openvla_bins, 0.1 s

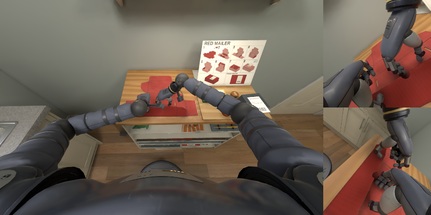R 21 -19 724, 9 54 84, -100 6 7, 41, tips 15 19 125, 21 76 125, 4 74 125, -12 76 122, -27 78 109. L -86 -18 700, 0 39 92, 2 92 -39, 32, tips 16 -15 108, 16 -79 109, 6 -44 74, -10 -40 66, -22 -39 60. Base. Head 0 57. Camera 1496, 0 -55 -84

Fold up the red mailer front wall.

128 128 128 128 128 128 127 128 128 128 128 128 128 128 128 128 128 128 128 128 128 128 127 128 128 128 128 128 77 128 128 128 128 128 128 128 128 128 128 128 128 128 128 128 128 128 128 128 128
